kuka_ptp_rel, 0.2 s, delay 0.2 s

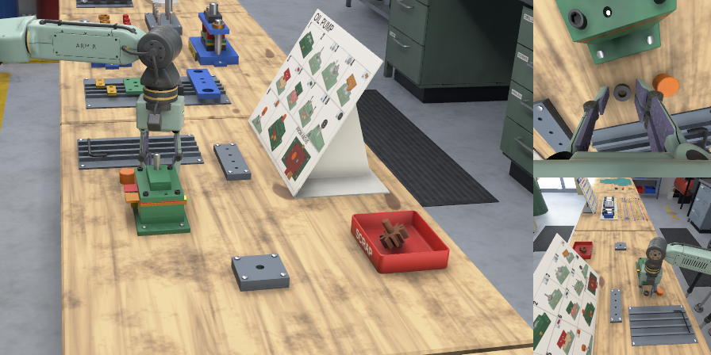R joints -73 110 85 100 -110 -91 -98, 692 168 20, 0 0 -100, -94 35 0, 42. Torso joints 560. Base. Camera 388 -1304 668, 31 86 -40, 95 -32 4

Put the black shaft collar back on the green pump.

GRIP(0.0)
